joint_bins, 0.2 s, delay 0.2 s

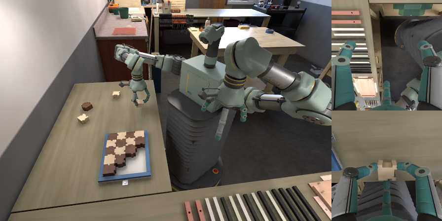R joints 103 48 -81 130 -114 121 15, 361 -196 88, 0 0 -100, -89 -46 0, 47, tips 0 -31 147, 29 17 146, -26 15 146. L joints 151 57 -107 109 -105 145 -92, 317 311 291, 0 0 -100, 0 -100 0, 142, tips 0 82 147, 71 -41 147, -71 -41 147. Torso joints 250. Base. Camera 754 530 703, -49 -59 -64, -79 62 3

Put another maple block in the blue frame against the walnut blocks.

128 128 128 128 128 128 128 58 128 128 128 128 128 128 128 128 128 128 128 128 128 128 128 128 255 128 128 128 128 128 128 128 128 128 128 129 129 129
